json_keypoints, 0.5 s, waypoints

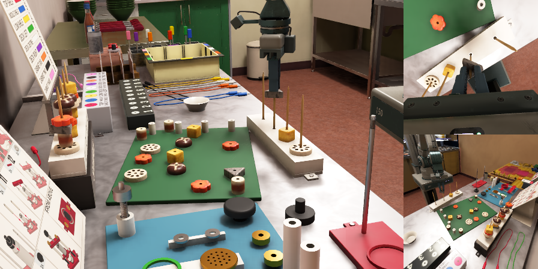R 434 -60 143, 0 0 -100, -40 -92 0, 13. Base. Camera 690 975 422, -7 -93 -35, -99 10 -5
{"arm": {"points": [434.3, -60.0, 262.8, 440.6, -44.8, 142.8, 427.6, -74.8, 142.8]}, "base": [0.0, 0.0, 0.000]}

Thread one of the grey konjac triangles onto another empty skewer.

{"arm": {"points": [434.6, -59.5, 226.5, 440.8, -44.3, 106.5, 427.8, -74.3, 106.5]}}
